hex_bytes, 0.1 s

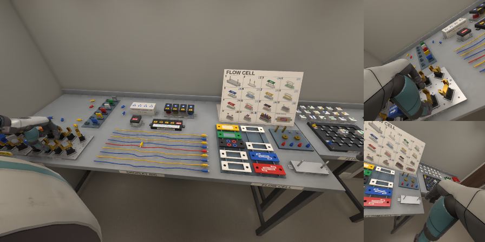R 479 338 184, 0 100 0, 59 0 81, 119, tips 21 -14 152, 30 130 154, 6 130 155. L -578 477 426, 1 100 1, -4 1 -100, 26, tips 21 -26 153, 22 -90 154, 9 -55 82. Base. Head 36 40. Camera 560, 0 64 77, 100 0 0

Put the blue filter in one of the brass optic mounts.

80080080080080080000080080080080080080080080080082778C7A780F8007F2E2D7FF7D9800807827800800800800800800800800800
